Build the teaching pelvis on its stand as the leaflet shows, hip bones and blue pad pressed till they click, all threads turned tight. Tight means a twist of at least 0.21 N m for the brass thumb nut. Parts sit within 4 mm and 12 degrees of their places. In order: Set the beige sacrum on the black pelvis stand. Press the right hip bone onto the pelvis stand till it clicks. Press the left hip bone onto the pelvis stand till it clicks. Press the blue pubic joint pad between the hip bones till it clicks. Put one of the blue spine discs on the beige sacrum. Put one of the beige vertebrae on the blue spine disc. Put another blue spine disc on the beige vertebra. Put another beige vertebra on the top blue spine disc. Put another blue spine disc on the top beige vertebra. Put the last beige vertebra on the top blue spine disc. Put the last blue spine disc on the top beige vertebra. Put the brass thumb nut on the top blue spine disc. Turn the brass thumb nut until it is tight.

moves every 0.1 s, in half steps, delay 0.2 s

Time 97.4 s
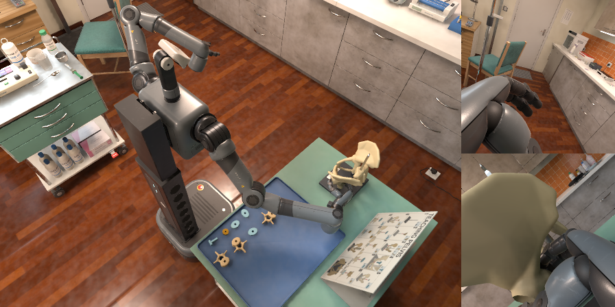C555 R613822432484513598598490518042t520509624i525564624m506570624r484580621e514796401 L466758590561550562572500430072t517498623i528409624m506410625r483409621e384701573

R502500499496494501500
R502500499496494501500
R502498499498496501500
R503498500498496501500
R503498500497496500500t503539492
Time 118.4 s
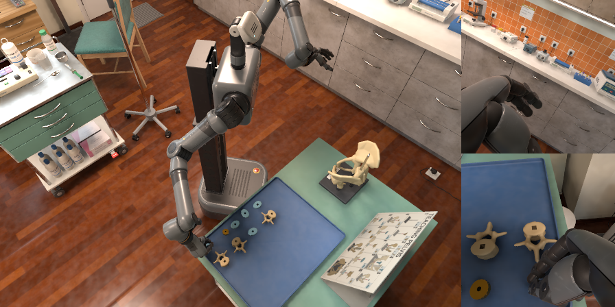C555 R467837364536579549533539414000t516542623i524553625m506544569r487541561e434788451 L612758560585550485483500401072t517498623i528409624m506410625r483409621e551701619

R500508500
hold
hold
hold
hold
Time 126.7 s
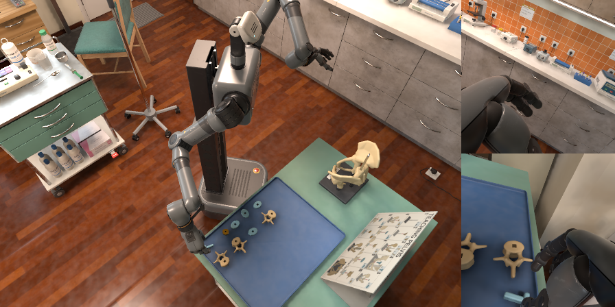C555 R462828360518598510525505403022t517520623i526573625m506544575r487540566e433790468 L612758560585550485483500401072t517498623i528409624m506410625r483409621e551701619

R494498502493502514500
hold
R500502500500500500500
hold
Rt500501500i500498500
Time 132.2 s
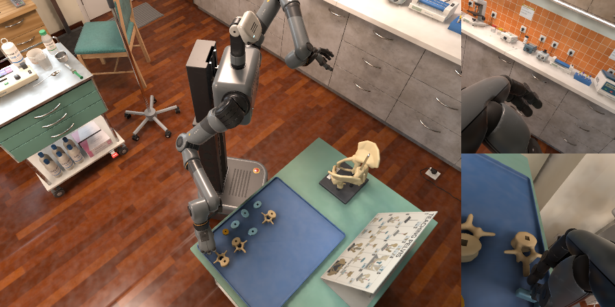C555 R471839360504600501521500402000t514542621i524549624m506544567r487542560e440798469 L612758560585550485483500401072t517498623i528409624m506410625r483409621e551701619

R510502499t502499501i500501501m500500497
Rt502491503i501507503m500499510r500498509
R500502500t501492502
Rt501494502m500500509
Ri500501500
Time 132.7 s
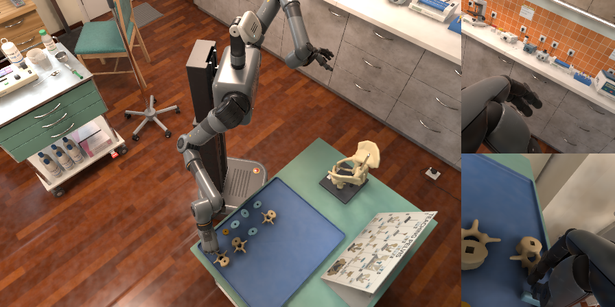C555 R473839359504600501521500402000t514539621i524554625m506543572r487540564e441799469 L612758560585550485483500401072t517498623i528409624m506410625r483409621e551701619

R500500500t501497502i500499500
R500496500t502498502i500498500
R500492500t502500501
R500492500t501502500i500498499
R498494501t501504500i500498499
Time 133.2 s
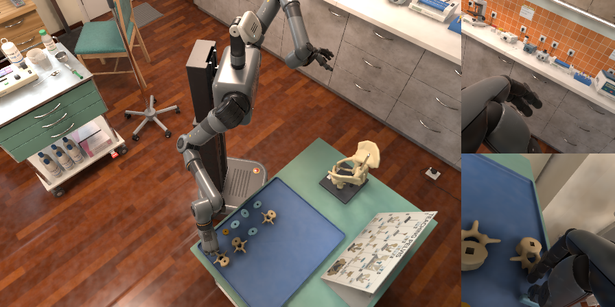C555 R473838359504600501521501402000t516537623i524553626m506544575r487540567e441798469 L612758560585550485483500401072t517498623i528409624m506410625r483409621e551701619

hold
Rt500503500
Rt501501499i500497499
R497494500t501498500i500499500
R494484499t501489501i501509501
R492478499t500482500i502519500
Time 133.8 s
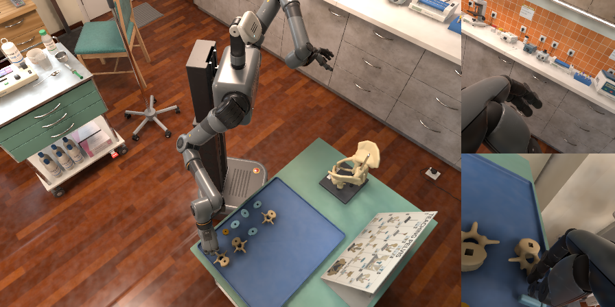C555 R473837360504600501521500402000t516540623i524552625m506544575r487540567e440798469 L612758560585550485483500401072t517498623i528409624m506410625r483409621e551701619

R490476501t500483500i502521500
R490476501i502514499
R490476501
R490478501
R490478501
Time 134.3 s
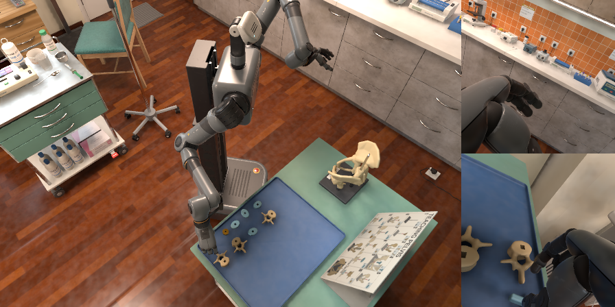C555 R470831360504600501521500402021t517521624i526573625m506544575r487540567e438796468 L612758560585550485483500401072t517498623i528409624m506410625r483409621e551701619

R494484499
hold
hold
R497502500505500491500
R494502499510502478500
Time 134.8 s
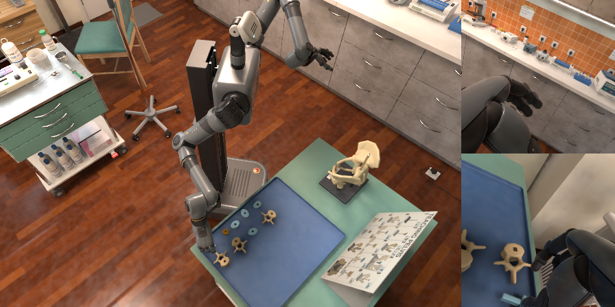C555 R469828360504600501521500402022t517520624i526573625m506544575r487540567e436794468 L612758560585550485483500401072t517498623i528409624m506410625r483409621e551701619

R485504497514502470500
R476504496516502463500
R465504495518504462500
R461504494516504463500
R466502494513504471500
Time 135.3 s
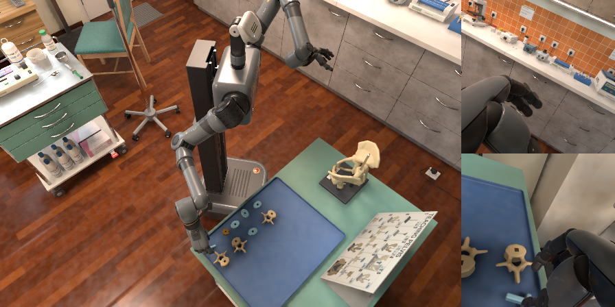C555 R466828359528595513521507402022t517520624i526573625m506544575r487540567e435792465 L612758560585550485483500401072t517498623i528409624m506410625r483409621e551701619

R476500496509502479500
R487500500
R497500500500500497500
hold
hold
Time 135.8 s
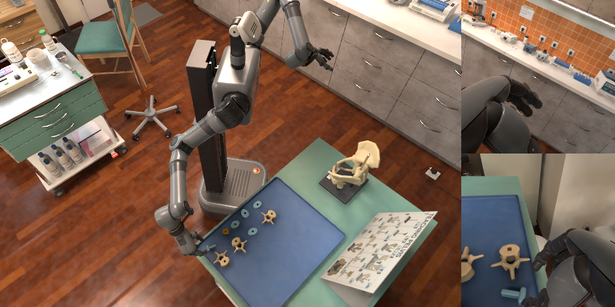C555 R460828359546586520521511403022t517520624i526573625m506544575r487540567e434791462 L612758560585550485483500401072t517498623i528409624m506410625r483409621e551701619

R505522503
R511542507499502498500
R511550507
R509548505
R508542504
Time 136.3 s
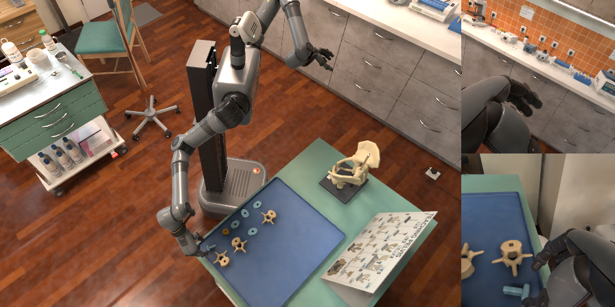C555 R462836359547586519520510403022t517520624i526573625m506544575r487540567e437794464 L612758560585550485483500401072t517498623i528409624m506410625r483409621e551701619

R505536503
R503522503
hold
hold
Rt500506500i500496500
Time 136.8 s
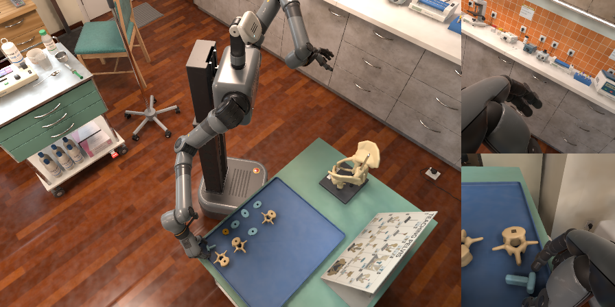C555 R463843360547586519520510403022t517520624i526573625m506544575r487540567e439796464 L612758560585550485483500401072t517498623i528409624m506410625r483409621e551701619

hold
hold
R500502500t500504500i500495500
Rt500504500
Rt500504500i500495500
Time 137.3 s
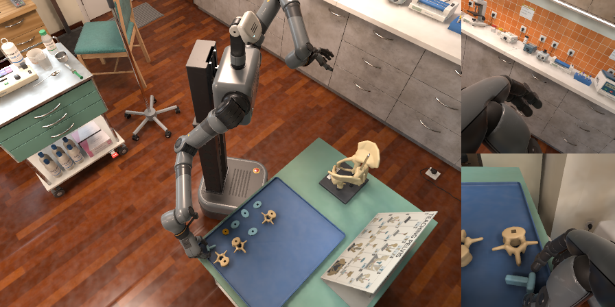C555 R463843360547586518520510403016t517526624i526572625m506544575r487540567e439796464 L612758560585550485483500401072t517498623i528409624m506410625r483409621e551701619

Rt500504500i500494500
Rt500504500i500494500
Rt500504500i499493499
Rt500503499
Rt501508497i499488496m500500497r500500498
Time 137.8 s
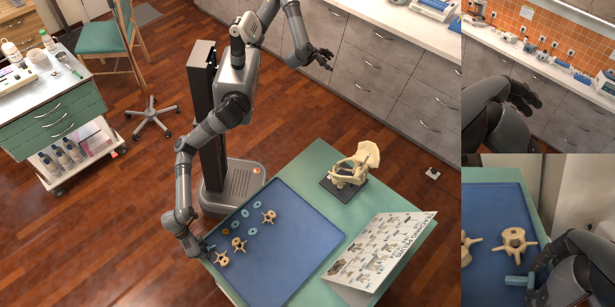C555 R463843360547586518520510402010t517530624i526569626m506544575r487540567e439796464 L612758560585550485483500401072t517498623i528409624m506410625r483409621e551701619

Rt502514495i499483494r500500497
Rt502515495m500500497
Rm500500497r500500497
Ri499485496m500500497r500500497
Rm500500497r500500497
hold
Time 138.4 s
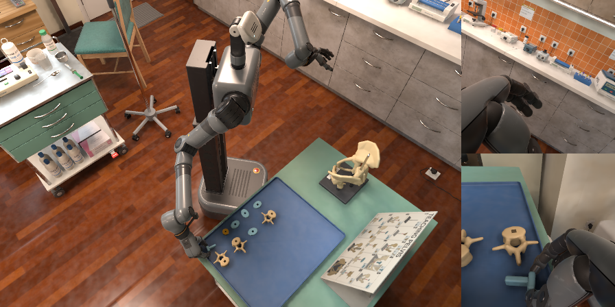C555 R463843360547586519520510403008t517531623i525567625m506544571r487540563e439796464 L612758560585550485483500401072t517498623i528409624m506410625r483409621e551701619

R499496498m500500497r500500497
R499488498
R500486500t503512497i499487496m500500497r500501497
Rt503507499i499492498m500500497
R500496500t503506499i500493498m500501498
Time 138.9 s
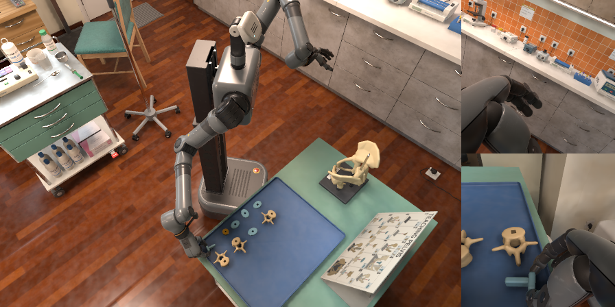C555 R463841360547586519520510403008t515531623i525567625m506544567r487540559e438796464 L612758560585550485483500401072t517498623i528409624m506410625r483409621e551701619

Rr500501499
Rr500502499
R500504500
R501512502
R503514500
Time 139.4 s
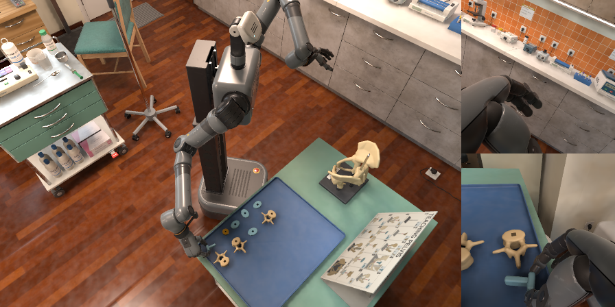C555 R463841360547586519520510403010t517530624i525567625m506545564r486542557e438796464 L612758560585550485483500401072t517498623i528409624m506410625r483409621e551701619

hold
R500502500
hold
hold
Rt501504499i500497499
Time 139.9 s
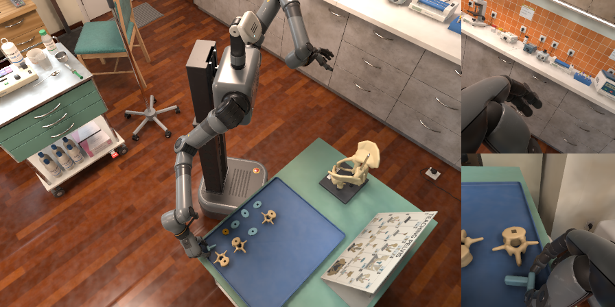C555 R463843360547586519520510403010t517530624i525567625m506545564r486543557e439796464 L612758560585550485483500401072t517498623i528409624m506410625r483409621e551701619

Rt500499500i500499500
Ri500501500
Rt500498500i500502500
Rt500498500i500503500
Rt500497500i500503500
Rt500492500i501508500m500499504r500499504
Ri501508500m500500506r500499505
Ri501508500m500500506r500499505
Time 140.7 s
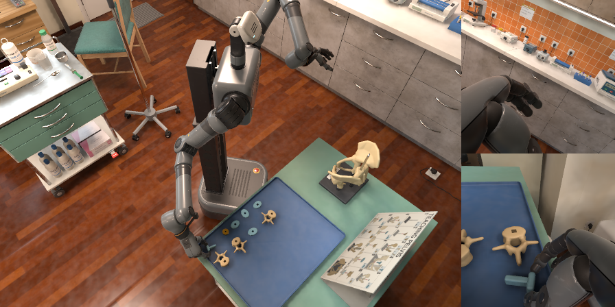C555 R463843360547586519520510403015t517526624i526569625m506545564r486543557e439796464 L612758560585550485483500401072t517498623i528409624m506410625r483409621e551701619

Ri500506500m500500506r500499505
Rm500499505r500499505
Rr500499504
Ri500501501m500500502
hold
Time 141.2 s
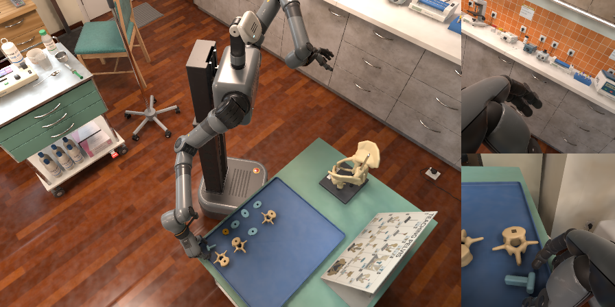C555 R463843360547586519520510403025t517520624i526578624m506544574r487541565e439796464 L612758560585550485483500401072t517498623i528409624m506410625r483409621e551701619

Ri500500501
R500494500
R499480498
R496468498i500498500
R496464498i499496499
R494466499
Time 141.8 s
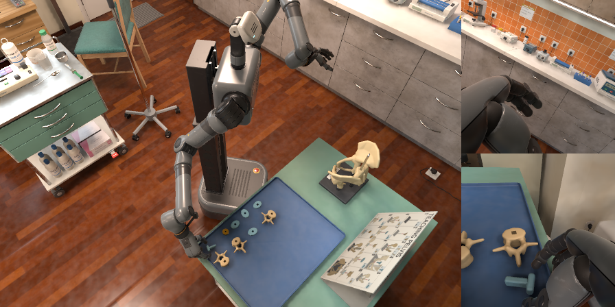C555 R463840360547586519520510403025t517519624i526578626m506544575r487541566e438795464 L612758560585550485483500401072t517498623i528409624m506410625r483409621e551701619

R495466497i500497500
R495466497i500499500
R496468498
R497476500
hold
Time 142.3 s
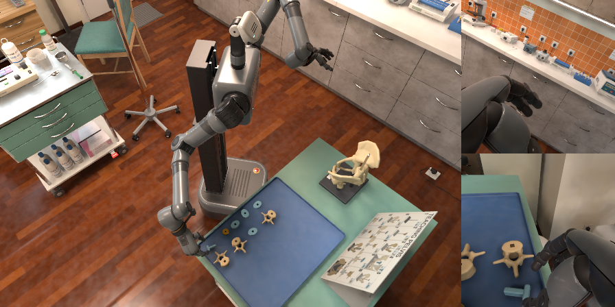C555 R461831359547586519520510403023t517519624i526573625m506544575r487541566e435792464 L612758560585550485483500401072t517498623i528409624m506410625r483409621e551701619

R500498500
hold
hold
R503498500496500508500
R506496501493500516500
R507496502490500522500
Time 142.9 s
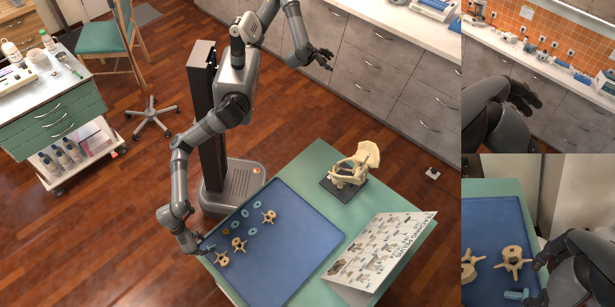C555 R461829359546587519520510403023t517519624i526573625m506544575r487541566e435792464 L612758560585550485483500401072t517498623i528409624m506410625r483409621e551701619

R506496501489500525500
R504496502492500522500
R501498502494500515500
hold
hold
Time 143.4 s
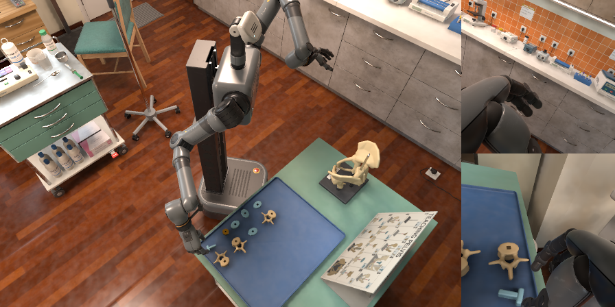C555 R462828359528595511518506402023t517519624i526573625m506544575r487541566e434792467 L612758560585550485483500401072t517498623i528409624m506410625r483409621e551701619

R506520501500496500500
R508542501500494503500
R506550501500494503500
R504550502
R504544502500498500500
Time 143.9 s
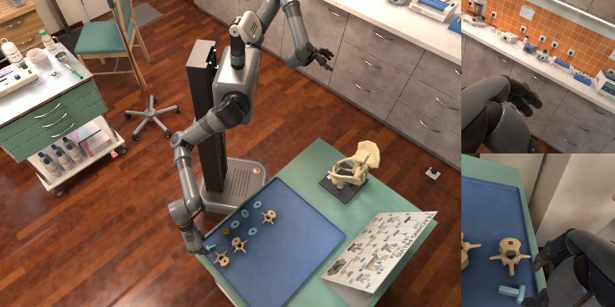C555 R463834359525596511521506402023t517519624i526573625m506544575r487541566e436793467 L612758560585550485483500401072t517498623i528409624m506410625r483409621e551701619

R501536502
R500520500
hold
hold
hold
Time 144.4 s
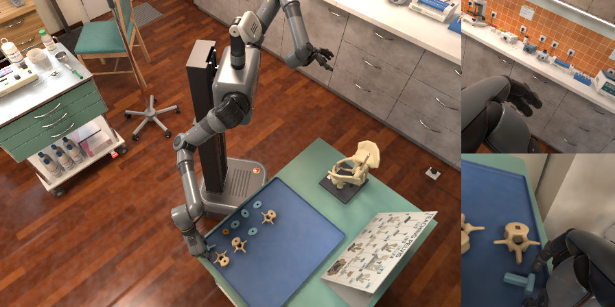C555 R463843360525596511522506403023t517519624i526573625m506544575r487541566e438795467 L612758560585550485483500401072t517498623i528409624m506410625r483409621e551701619

Rt500505500i499496500
hold
Rt500505500i499496500
Rt500504500i499495500
Rt500504500
Rt500504500i500495500
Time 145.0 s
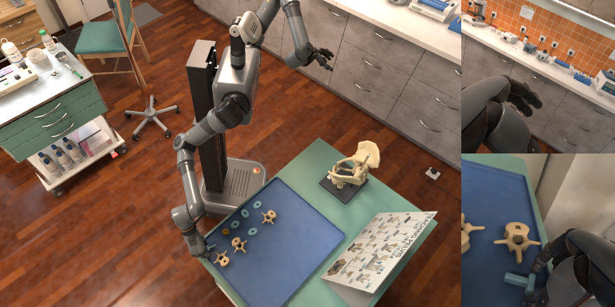C555 R463843360525596511522506403015t517525624i525568625m506544575r487541566e438795467 L612758560585550485483500401072t517498623i528409624m506410625r483409621e551701619

Rt500504500i499495500
Rt501503499i500497499
Rt501509497i499491497m500500497r500500498
Rt502515496i499486495r500500497
Rt502515496i499486495m500500497
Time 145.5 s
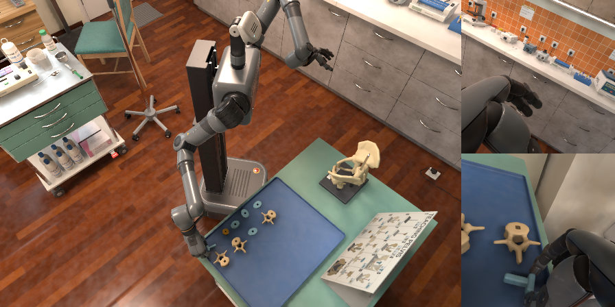C555 R463843360525596511522506403011t517527623i525565625m506544574r487541566e438795467 L612758560585550485483500401072t517498623i528409624m506410625r483409621e551701619

Rt502515496i499485495m500500497r500500497
Rm500500497r500500497
Rt503515496m500500497
Rm500500497r500500497
R500494500
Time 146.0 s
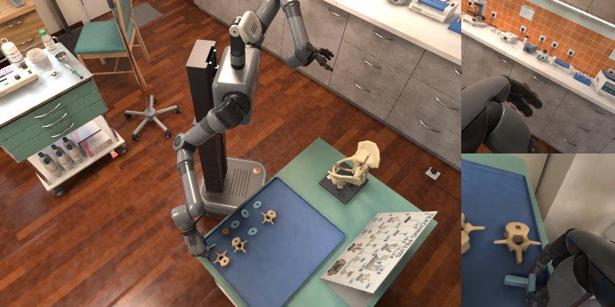C555 R463843360525596511522506403009t515528623i525564624m506544569r487541561e438795467 L612758560585550485483500401072t517498623i528409624m506410625r483409621e551701619

R500486500t504515496m500500497r500501497
R500486500
Rm500500497r500501498
R500498500
hold
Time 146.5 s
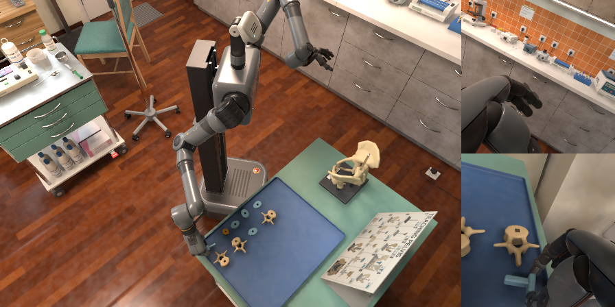C555 R463840360525596511522506403009t515528623i525564624m506544565r487542558e437795467 L612758560585550485483500401072t517498623i528409624m506410625r483409621e551701619

hold
Re513514500
Re531532500
Re544540497
R500500500e547540494
R500496500e543536493
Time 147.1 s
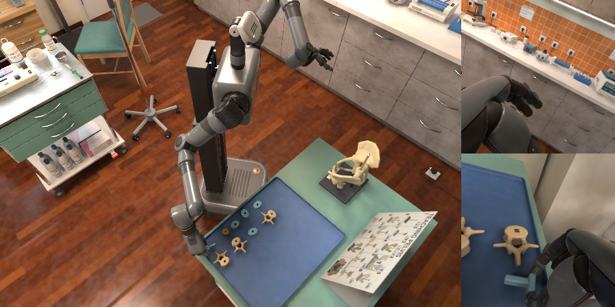C555 R463840360525596511522505403009t515528623i525564624m506544564r487542557e443800467 L612758560585550485483500401072t517498623i528409624m506410625r483409621e551701619

R500476500e522518492
R506452501t505515496m500501499r500501499e499498493
R526434499498494504500e491492489
R550428497496490508500
R570428496495486509500
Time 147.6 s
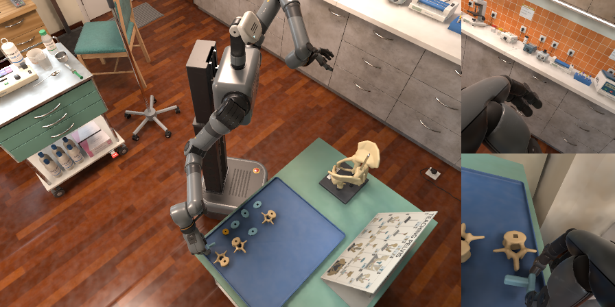C555 R464833360525596511523505403010t516528623i525564624m506544563r486542556e447804465 L612758560585550485483500401072t517498623i528409624m506410625r483409621e551701618

R583430496493484511500
R586432496493482511500
R587432498492482509500
R586430496492482509500
R586430496493484511500
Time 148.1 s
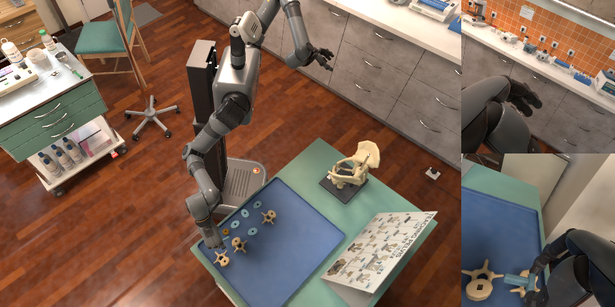C555 R484814359514599508536502407010t517528623i525564624m506545563r486543556e447802456 L612758560585550485483500401072t517498623i528409624m506410625r483409621e551701619

R586432496493484511500
R584432498492482509500
R584432498492482509500
R584432498492482509500
R587430498492484509500
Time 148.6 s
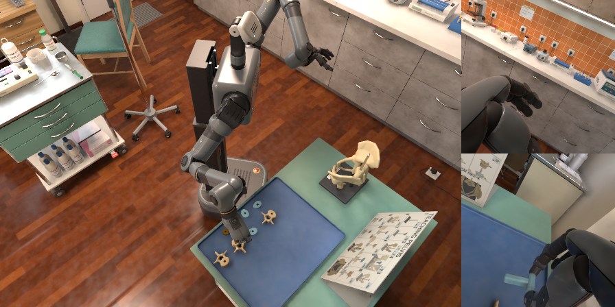C555 R507795358503600502550500414010t517528623i525564624m506545563r486543556e449797436 L612758560585550485483500401072t517498623i528409624m506410625r483409621e551701619

R587434501491484511500
R588440505491482511500
R591446512489480509500
R593456524485478504500
R596466534483476504500
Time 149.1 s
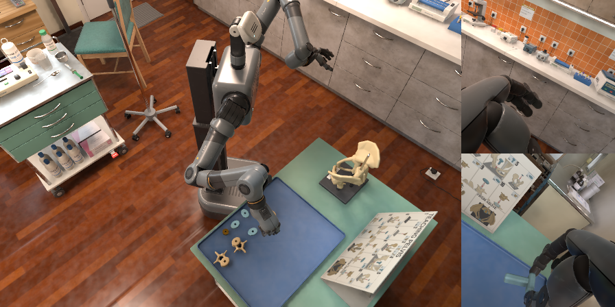C555 R530778359493599493564499423010t517528623i525564624m506545563r486543556e459786416 L612758560585550485483500401072t517498623i528409624m506410625r483409621e551701619

R597474541481474503500
R597480544483474501500
R597482544483476501500e531462466
R597482544480476501500
R595482545482474500500
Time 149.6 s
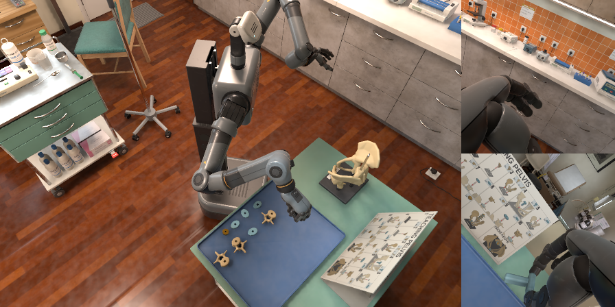C555 R556770368492597475580491440010t517528623i525564624m506545563r486543556e468776405 L612758560585550485483500401072t517498623i528409624m506410625r483409621e551701618

R595482545483474501500
R597482544483474501500
R597482544482474500500
R598482546482474500500e550424476
R595484548482474500500
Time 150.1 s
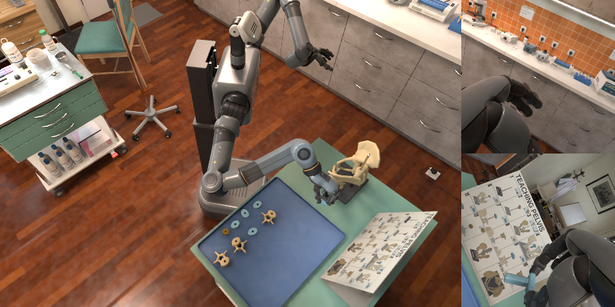C555 R582764380498590457591484462010t517528623i525564624m506545563r486543556e481761396 L612758560585550485483500401072t517498623i528409624m506410625r483409621e552701618

R590486558480470498500
R582490567476468496500
R564500582472466492500
R550508597471464487500
R540514604470464486500
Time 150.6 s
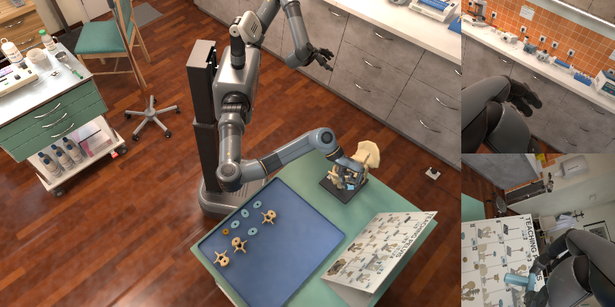C555 R606760395511579440597479490010t517528623i525564624m506545563r486543556e495745394 L612758560585550485483500401072t517498623i528409624m506410625r483409621e552701618

R535514604470464486500
R533516602468464487500
R533516602468464487500e544558512
R533516602468464487500e545558517
R531522599468464487500
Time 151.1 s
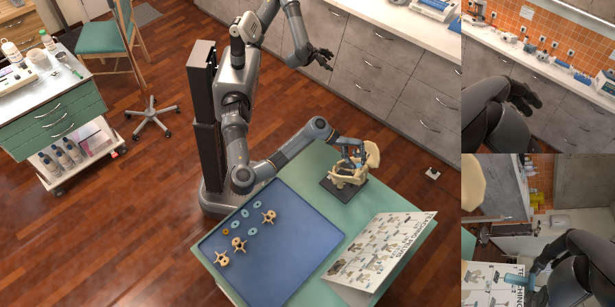C555 R617763422541556428591471529010t517528623i525564624m506545563r486543556e506758395 L612758560585550485483500401072t517498623i528409624m506410625r483409621e551701618

R522540591473470489500
R509560576481478493500
R495580559489486496500
R482594544496492498500
R476600533e484548518
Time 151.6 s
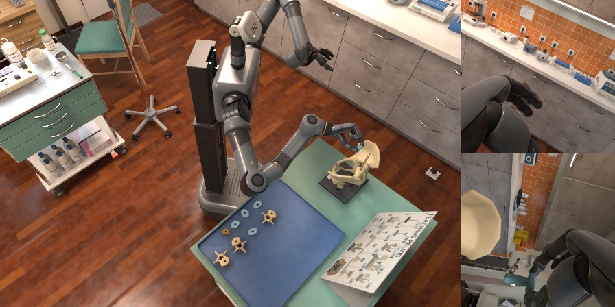C555 R623774446564534431577474558010t517528623i525564624m506545563r486543556e513773401 L612758560585550485483500401072t517498623i528409624m506410625r483409621e551701619

R474600532t502515496e485546520
R476596531e488546523
R479592528e488542523
R484572521e493530519
R487552516
